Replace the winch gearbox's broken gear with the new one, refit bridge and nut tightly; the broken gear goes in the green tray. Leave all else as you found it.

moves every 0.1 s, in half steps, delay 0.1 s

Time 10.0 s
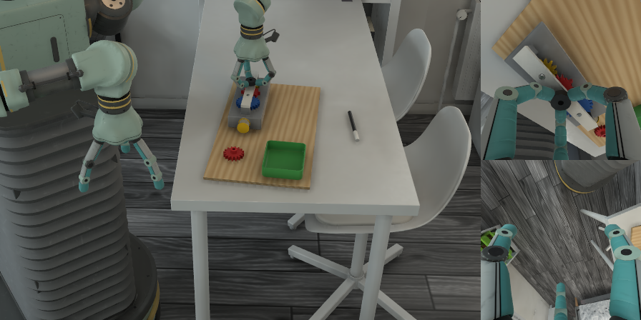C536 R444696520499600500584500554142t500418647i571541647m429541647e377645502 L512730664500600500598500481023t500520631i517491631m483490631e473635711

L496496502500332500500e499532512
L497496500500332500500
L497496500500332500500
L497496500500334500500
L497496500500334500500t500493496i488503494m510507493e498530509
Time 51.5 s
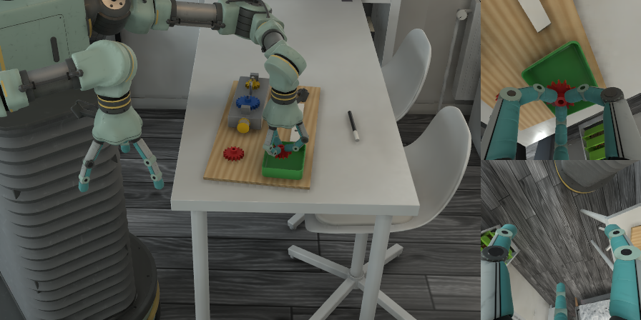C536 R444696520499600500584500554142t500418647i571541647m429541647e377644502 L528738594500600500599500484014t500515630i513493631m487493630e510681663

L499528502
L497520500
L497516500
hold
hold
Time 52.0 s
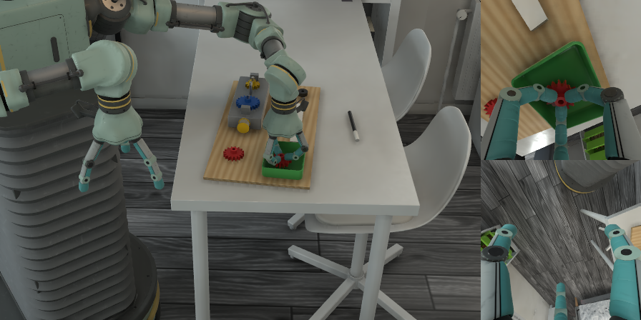C536 R444696520499600500584500554142t500418647i571541647m429541647e377644502 L529744594500600499599500484014t500515630i513493631m487493630e510684663

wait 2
Li496501498m504501498
Lt500499500i499500500m501500500
Lt500501500i501500500m499500500
Lt500502500i502499500m498499500
hold
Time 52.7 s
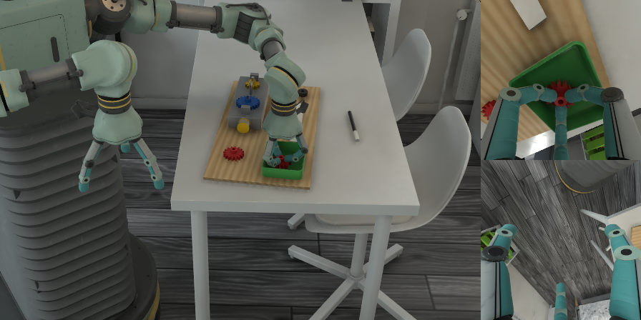C536 R444696520499600500584500554142t500418647i571541647m429541647e377644502 L529745594500600500599500484015t500516631i514492631m486492631e510684663

Lt500501500
L497496500t500501500
L497488500t500502501i501499501m499499501
L497478500i502499501
L497466500t500502501m498499501
L493456502t500504501i504497501m496497501
L474448510t500504501
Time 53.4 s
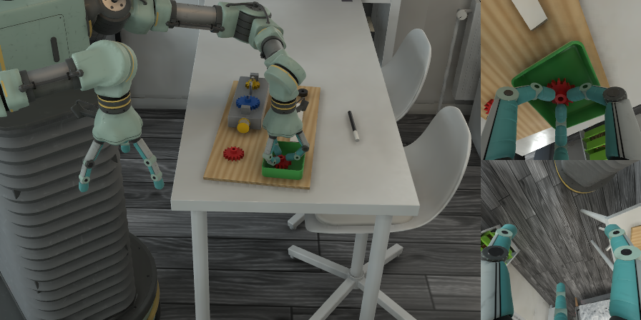C536 R444696520499600500584500554142t500418647i571541647m429541647e377644502 L529743594500600500599500484021t500519632i516491632m484491632e510683663

L450446519
L417456531
L392470540
L378486544
L377500543
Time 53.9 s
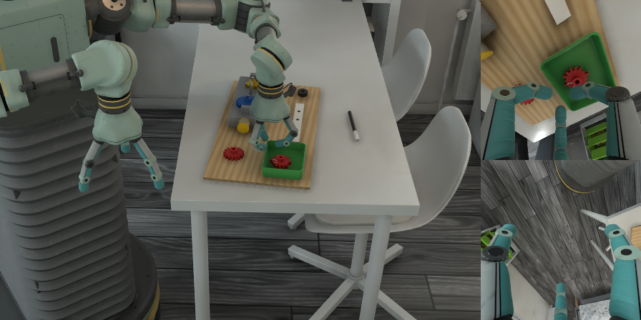C536 R444696520499600500584500554142t500418647i571541647m429541647e377644502 L519735598501600499599499484030t500523632i520488632m480488632e509678668

L397512536
L423518526
L456514517
L478508508
hold
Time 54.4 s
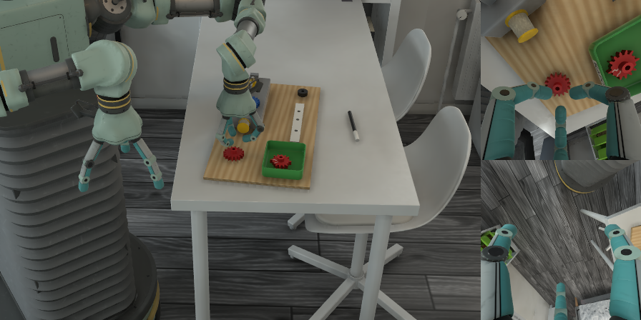C536 R444696520499600500584500554142t500418647i571541647m429541647e377644502 L500737604501600499599499484030t500523632i520488633m480488632e507675675

hold
hold
L497516500500492500500
L497534498502486501500
L496544499
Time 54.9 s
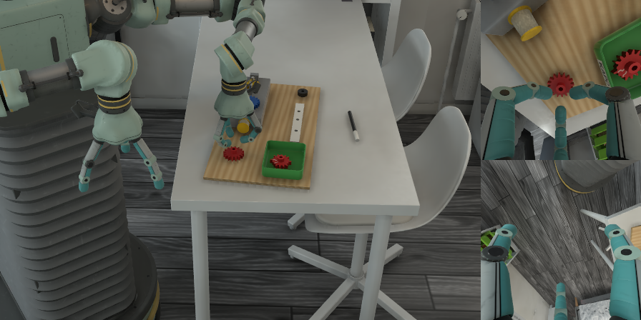C536 R444696520499600500584500554142t500418647i571541647m429541647e377644502 L500738605500600500599500485030t500523632i520488633m480488632e507675675

L496540499
L497532500
L499526502
L499516502
hold
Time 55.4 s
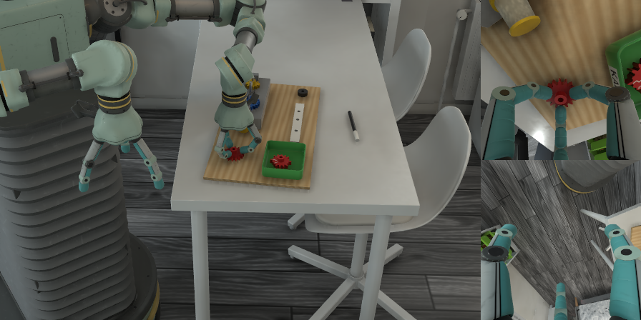C536 R444696520499600500584500554142t500418647i571541647m429541647e377644502 L499746605499600500599501490030t500523632i520488632m480488632e507679674

hold
Lt500495501i497502501m503502501
Lt500489501i491506501m509506501
Lt500498499i498501499m502501499
Lt500497498i495503497m505503497
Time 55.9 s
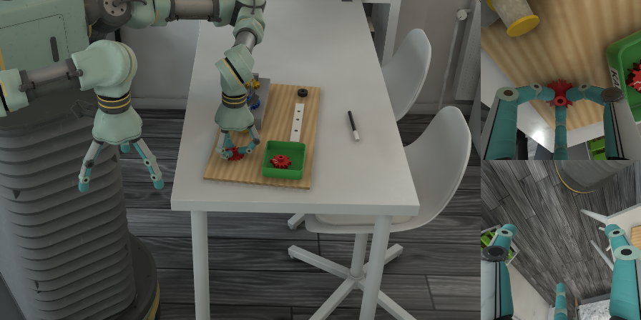C536 R444696520500600500584500554142t500418647i571541647m429541647e377644502 L500746605500600500599500490017t500516632i515492632m485492632e507679674

Lt500496497i494503496m505503496
hold
hold
hold
L497494500
L497484500
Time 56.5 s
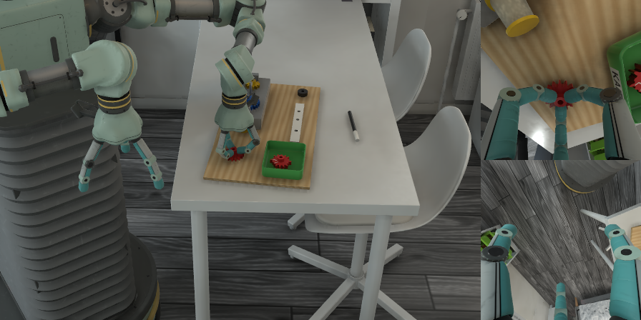C536 R444696520500600500584500554142t500418647i571541647m429541647e377644502 L500747605500600500599500490014t500514630i513492630m487493630e507679674

L497452500
L499416504
L501384524
L509372550
L515392588500498500500
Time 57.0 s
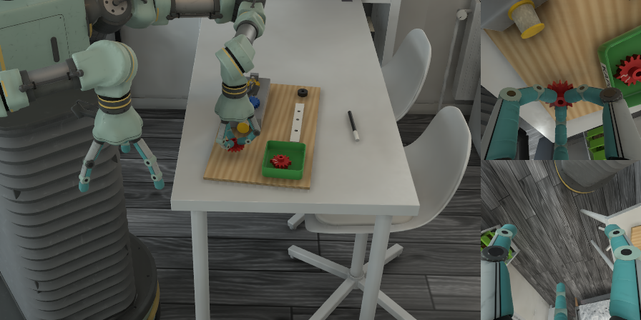C536 R444696520499600500584500554142t500418647i571541647m429541647e377644502 L500737605500600500599500490014t500514631i513492631m487493630e507675675

L521420619
L525456642
L528476652e397352605
L530490656e391380593
L531494657
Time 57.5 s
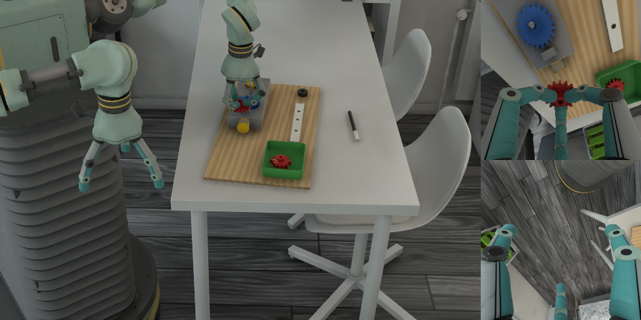C536 R444696520500600500584500554142t500418647i571541647m429541647e377644502 L504723627500600500600501490014t500514631i513492631m487493630e495647694

L531498657
L529502650501498498500
L522510627
L516516596
L510514559
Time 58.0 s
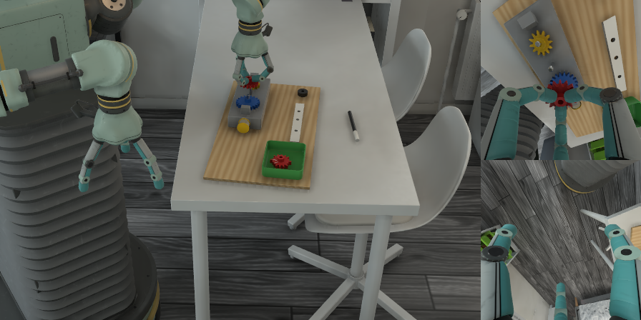C536 R444696520500600500584500554142t500418647i571541647m429541647e377644502 L510723656500600500600500491014t500514631i513492631m487493630e475632708

hold
hold
hold
hold
L496496502500498500500
L496498502498496499500
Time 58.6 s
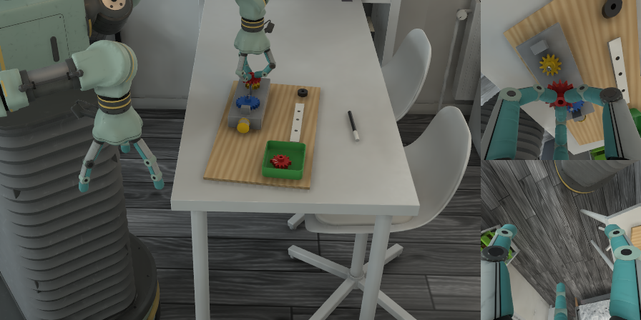C536 R444696520499600500584500554142t500418647i571541647m429541647e377645502 L512725663500600501600500491014t500514631i513492631m487493630e472631710

L496502502498494499500
L497506500
L497510500
L497510500
L497512500
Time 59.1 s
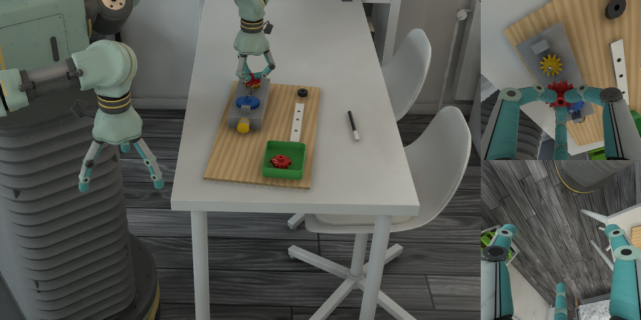C536 R444696520499600500584500554142t500418647i571541647m429541647e377644502 L512726664500600500600500494014t500514631i513492631m487493630e472631710

L497512500
L497512500
L497512500
L497510500
L497510500
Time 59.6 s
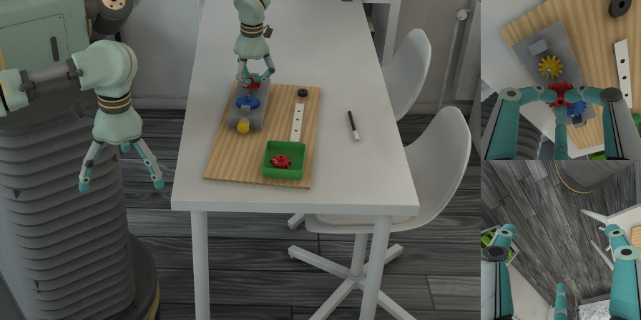C536 R444696520499600500584500554142t500418647i571541647m429541647e377644502 L512730664500600500600500494014t500514631i513492631m487493630e473633710

L497510500
L499512502m505501498
L499512502
L499512502
L497512500m504502498
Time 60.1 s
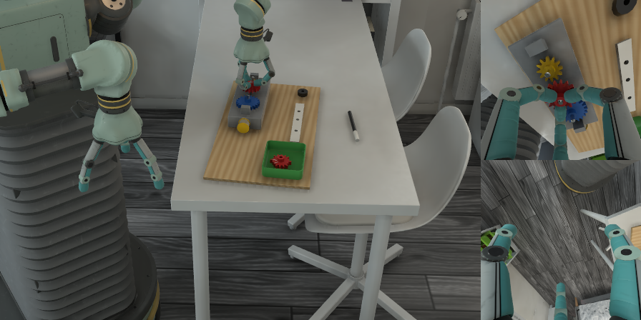C536 R444696520499600500584500554142t500418647i571541647m429541647e377644502 L512732664500600500600500494014t500514631i513492631m487492631e474634709

L497512500
L497512500
L497512500
L497510500
L497510500m504503498
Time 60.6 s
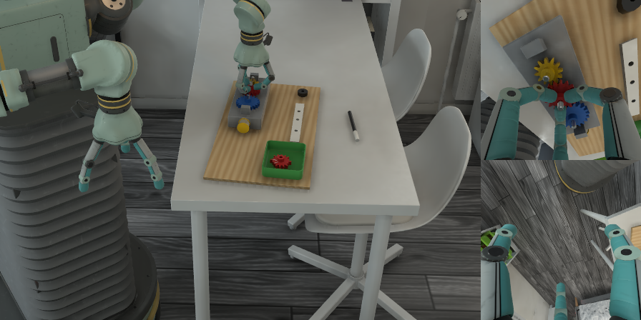C536 R444696520499600500584500554142t500418647i571541647m429541647e377644502 L512735664500600500600500494014t500514631i513492631m487492631e475635709

L497508500
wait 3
Lt500499500i498501499m502501499
Lt500500499i499500500m501500500
Lt500502500i501499500m499499500
Lt500503500i502499500m497499500
Lt500504500i503498500m496498500
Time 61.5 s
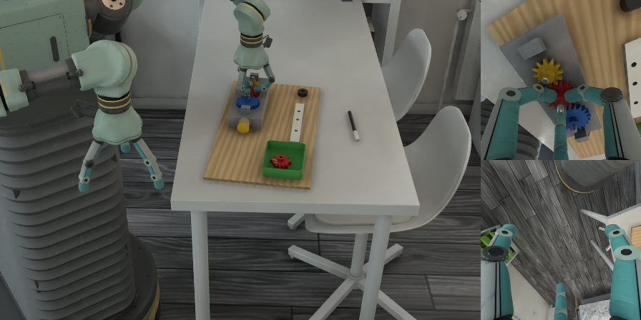C536 R444696520500600500584500554142t500418647i571541647m429541647e377644502 L512736664500600500600500494015t500515631i514492631m487492631e476636709

Lt500503500i503498500
hold
Li502499501
L497492500i502499501
L497478500m499499501e493500505
L499460502
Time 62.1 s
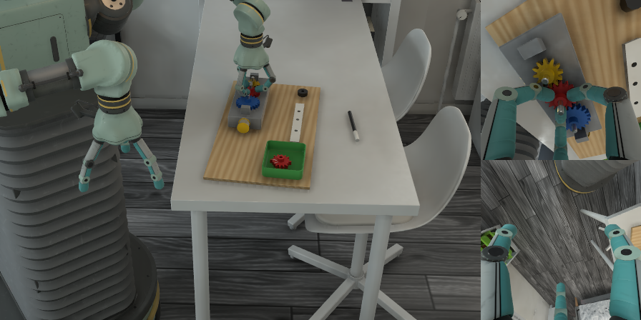C536 R444696520499600500584500554142t500418647i571541647m429541647e377644502 L512737664500600500600500494022t500519631i517490631m484490631e476636709

L499446502t500501501
L511440493t500510501i507496501m492496501
L531442474500504500500t500512502i509495501m490495501
L561452451500506500500
L589468430500510500500
